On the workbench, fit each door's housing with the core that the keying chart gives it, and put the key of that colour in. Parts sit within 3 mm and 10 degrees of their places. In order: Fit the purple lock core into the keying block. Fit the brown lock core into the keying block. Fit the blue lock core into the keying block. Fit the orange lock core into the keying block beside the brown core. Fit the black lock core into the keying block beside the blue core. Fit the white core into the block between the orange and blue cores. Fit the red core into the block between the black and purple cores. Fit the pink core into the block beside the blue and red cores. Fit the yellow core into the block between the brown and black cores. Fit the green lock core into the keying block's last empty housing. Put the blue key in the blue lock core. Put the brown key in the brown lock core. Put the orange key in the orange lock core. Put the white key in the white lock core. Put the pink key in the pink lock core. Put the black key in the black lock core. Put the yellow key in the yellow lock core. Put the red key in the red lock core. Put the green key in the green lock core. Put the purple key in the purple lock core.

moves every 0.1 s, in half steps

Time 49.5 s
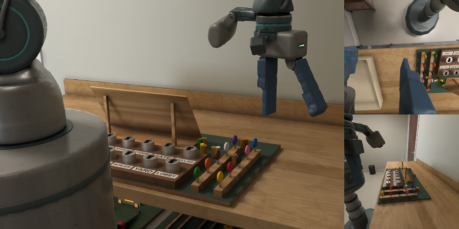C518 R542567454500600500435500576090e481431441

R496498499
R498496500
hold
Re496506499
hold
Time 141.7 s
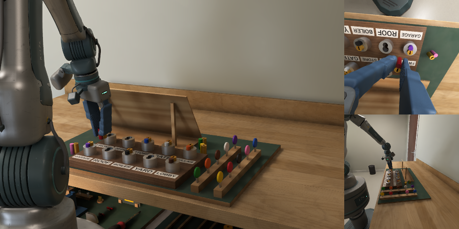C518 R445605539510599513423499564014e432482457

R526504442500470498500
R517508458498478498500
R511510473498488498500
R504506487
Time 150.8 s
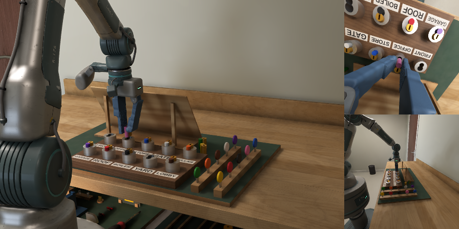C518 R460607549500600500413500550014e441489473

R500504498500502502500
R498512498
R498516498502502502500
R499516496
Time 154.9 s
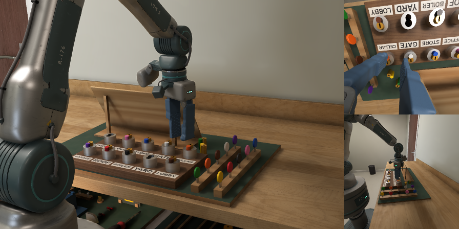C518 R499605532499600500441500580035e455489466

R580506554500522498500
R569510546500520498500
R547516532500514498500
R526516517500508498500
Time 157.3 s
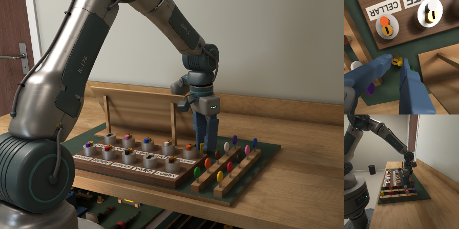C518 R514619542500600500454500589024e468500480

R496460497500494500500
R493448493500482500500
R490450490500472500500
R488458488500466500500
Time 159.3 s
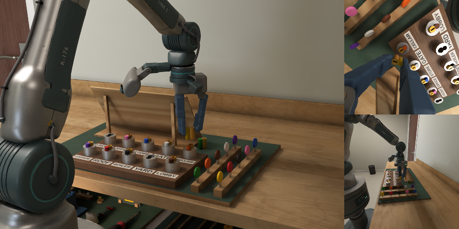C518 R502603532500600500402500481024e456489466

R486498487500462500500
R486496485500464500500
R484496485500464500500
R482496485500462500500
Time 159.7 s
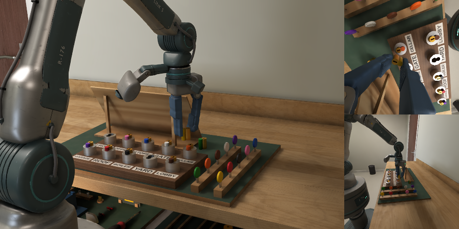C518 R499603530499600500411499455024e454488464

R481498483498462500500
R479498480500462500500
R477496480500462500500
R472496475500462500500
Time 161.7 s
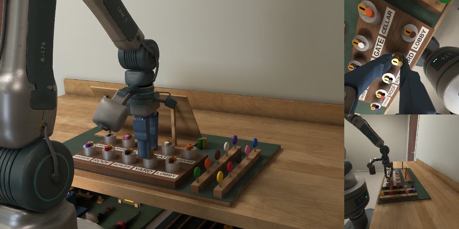C518 R476611511500600499463499407024e442482451

hold
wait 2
R500498498500500500510
R500498498500500500506
hold
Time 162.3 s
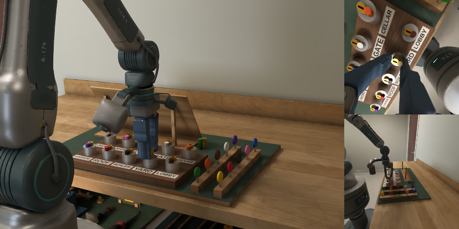C518 R476611511500600499463499407029e442482451

hold
R498492498
R499484496
R499474496
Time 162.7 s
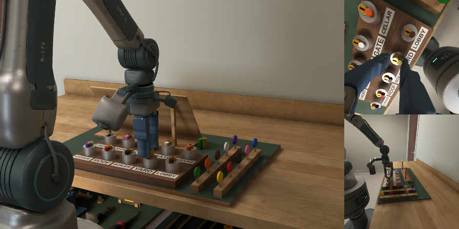C518 R476609511500600499463499407030e442482450

R499468496
R505472505
R519482519502500500500
R522496524
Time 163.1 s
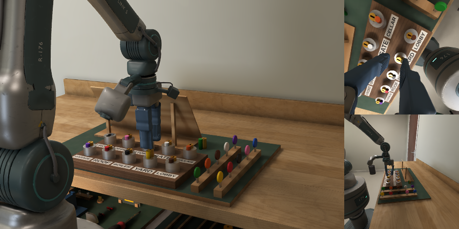C518 R479605513500600499463499407030e441481449

R512510512
R500516502
R496518497
R498516498
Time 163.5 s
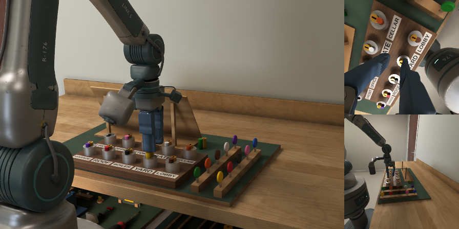C518 R479608514500600499463499407030e443482452

R498514498
R498508498
R498504498
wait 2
R502494500502502500505
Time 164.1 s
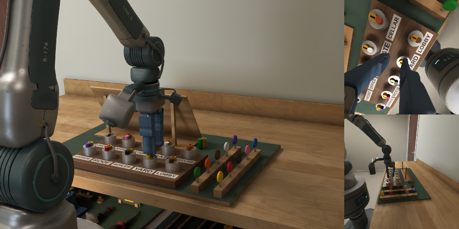C518 R479609514500600500463500407030e444482453

R505484505504504503500
R519480519507510505500
R533482534511518508500
R545488544514526511500
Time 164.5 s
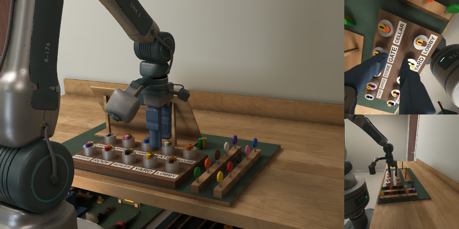C518 R484606520495600506454503411035e446483453

R548492551516528513500
R550494551516528513500
R550494553516528515500
R550496553517528517500
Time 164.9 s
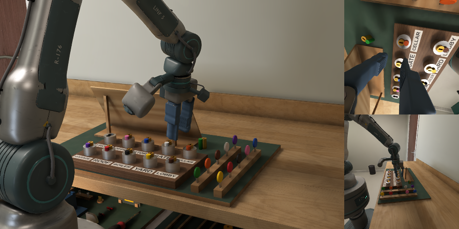C518 R495605531487597518436506424035e454486459

R550498553517528517500
R550500551515528517500
R550502551513528518500
R547506548513526518500
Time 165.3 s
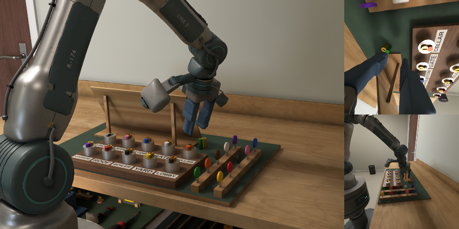C518 R506606543479593531421503439035e464491465

R541510544511522516500
R528514529508516512500
R515518517505510505500
R505512505504504501500
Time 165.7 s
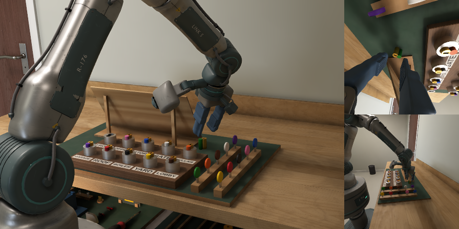C518 R512610549476589538415499447035e471497470

R500502500
hold
R498498498500500500500
R498500498
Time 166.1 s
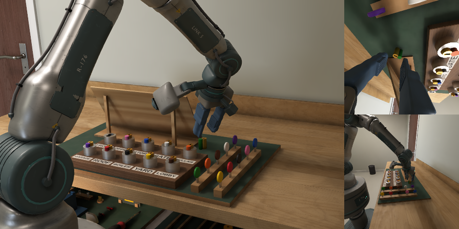C518 R512610549476589538415500448035e472497470

R498510500
R498522502
R500530502
R500530500
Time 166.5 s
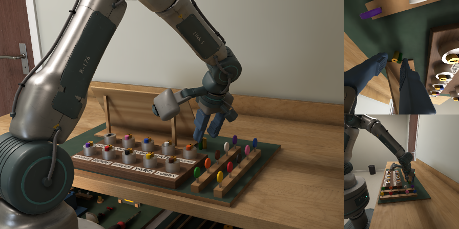C518 R512615549476589538415499447035e473499472

R500526498
R498522498
R500514498
hold
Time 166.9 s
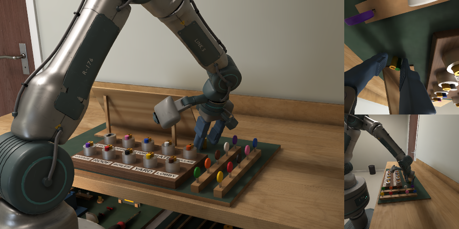C518 R512619549476589538415499448035e475500473

hold
R498496498500500500465
hold
hold
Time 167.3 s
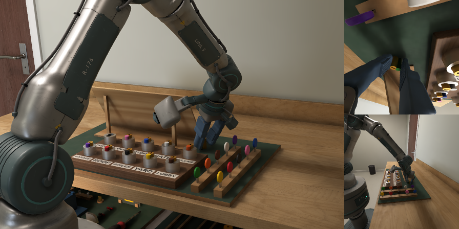C518 R512619549476589538415499448024e475500473

hold
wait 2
R498476498
R494454497
R478430488500496498500
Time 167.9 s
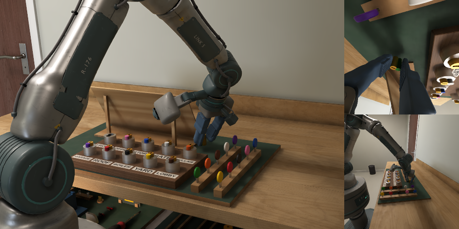C518 R511615549476589538415499448024e474499472

R457420477500490500500
R435430463498482500500
R417452451498478500500
R403476449498474500500
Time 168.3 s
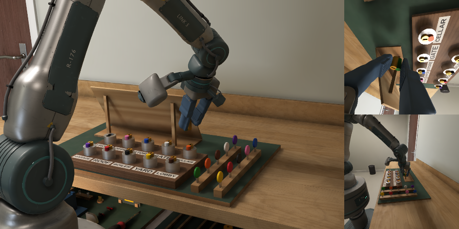C518 R499602542473590535421500439024e462490463

R399490450498472500500
R394498466498470500500
R391498486498470502500
R392498514500470502500
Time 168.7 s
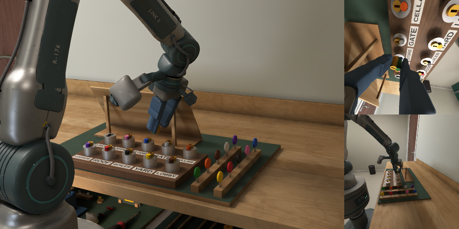C518 R477601535467590528435500424024e452485457

R398500540500470502500
R405500557502472502500
R412502566501474504500
R418510565501476504500
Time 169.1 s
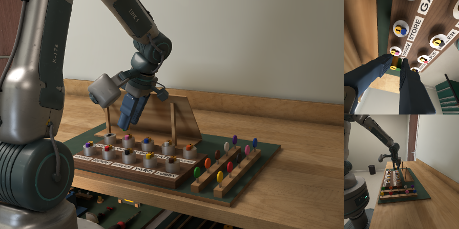C518 R457601546461590520452499412024e448487464

R427518559503478505500
R451522540504486503500
R474524520504492503500
R491516505
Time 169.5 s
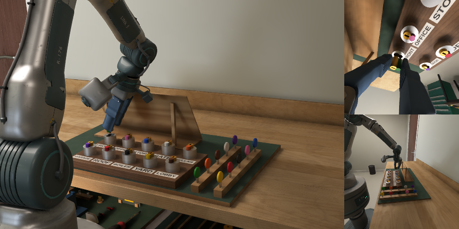C518 R446606555458589516463500407024e447490474

hold
hold
R500500498496500499500
R502504498494498499500
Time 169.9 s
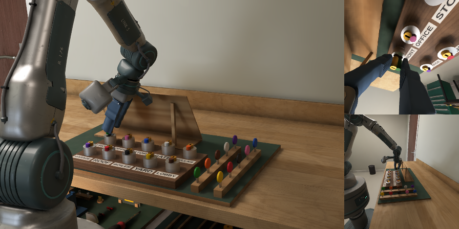C518 R446607555457589516463499407024e447491475

R502510498
R501512496
R499508496500500500500
hold
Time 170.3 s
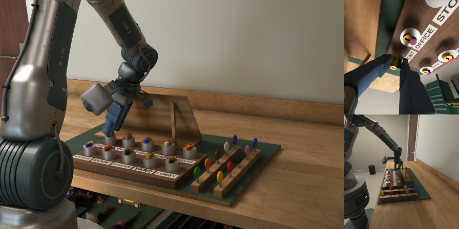C518 R446609555457589514464497407024e448492477

hold
hold
R500498498500500500510
R500498498500500500506
hold
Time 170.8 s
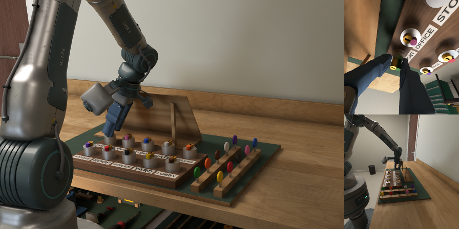C518 R446609555457589513464497407030e448492477

hold
R499490496
R499478496
R499466496
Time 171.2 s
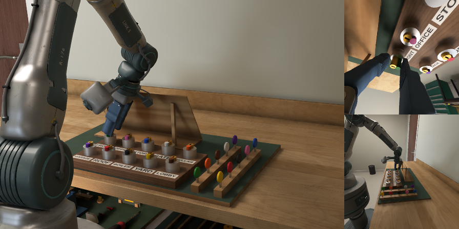C518 R446608555457589513464497407030e448491476

R501456496
R500464498497500493500
R502484502493500481500
R501498508492500474500
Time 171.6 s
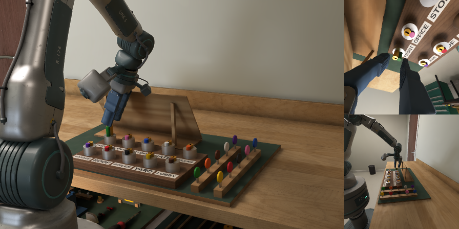C518 R447602555463592511464497407030e445489473

R502502511491500472500
R503500509491500470500
R503500509491500470500
R503500507491498470500
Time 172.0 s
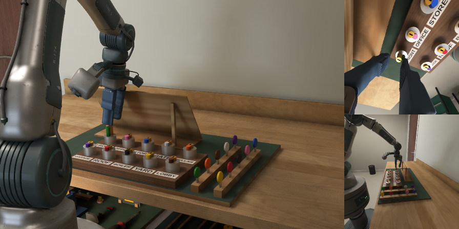C518 R447602557483598505463498407030e440490475

R505500509491498470500
R503502507494500477500
R502508502
R501518496
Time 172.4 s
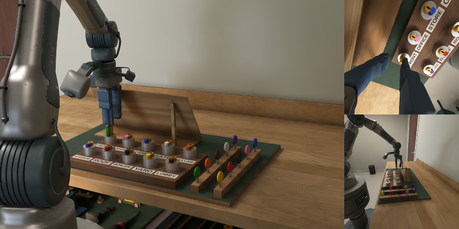C518 R448604559499600500463500407030e437491478

R501526496500500500500
R498526498
R500522498
R501514496
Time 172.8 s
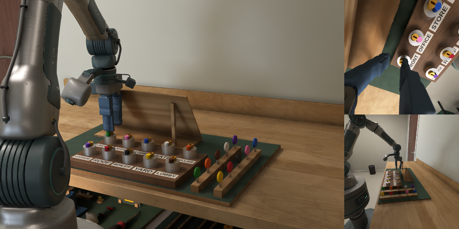C518 R448609559499600500463499407030e437493480

hold
hold
R503490494500502500488
R509476485500506500500
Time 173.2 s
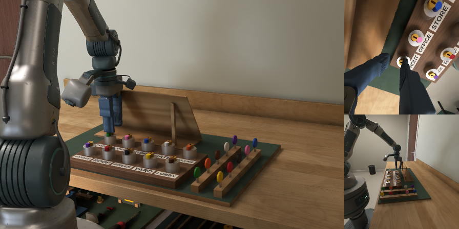C518 R448609559499600499463499407030e437492480

R528466464500516500500
R547468441500528500500
R557478427500534500500
R560486421500536500500
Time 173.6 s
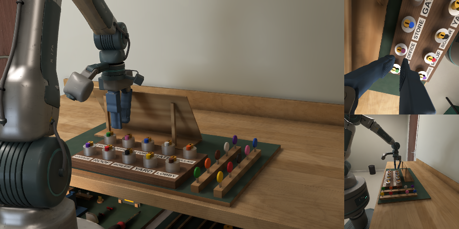C518 R456603548499600500447499415018e439488470

R562492421500538500500
R564494422500538500500
R566496424498538500500
R567498430498538498500
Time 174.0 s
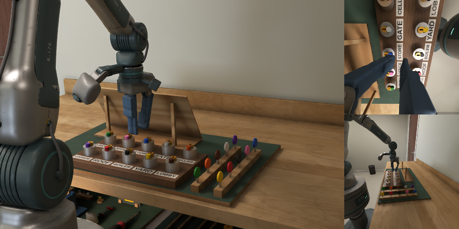C518 R470602532498600500426499433018e442484460

R567498438498538498500
R570498447498538498500
R572498455498538500500
R575498464498538500500
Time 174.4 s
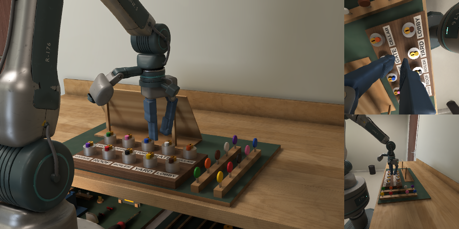C518 R485603521499600500410499457018e446483455

R577498475498538498500
R580498485498538498500
R582498496500538498500
R583498502500538498500
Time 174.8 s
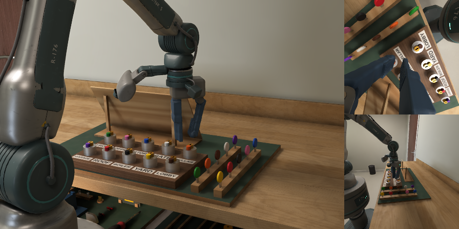C518 R502602518499600500401499484018e453485457

R585498510500538498500
R588498521500538498500
R591498528500538498500
R590500531500538498500
